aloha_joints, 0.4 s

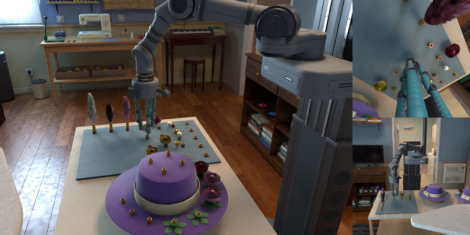R joints -29 70 73 71 -11 41 -55, 536 -222 823, 0 0 -100, 5 -100 0, 38. Torso joints 863. Camera 652 831 1336, -20 -89 -41, -98 22 0
[-0.507, 1.226, 1.281, 1.242, -0.185, 0.711, -0.956, 0.30, 0.863]

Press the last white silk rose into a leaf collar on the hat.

[-0.749, 1.351, 1.089, 1.479, -0.176, 0.664, -0.821, 0.23, 0.863]
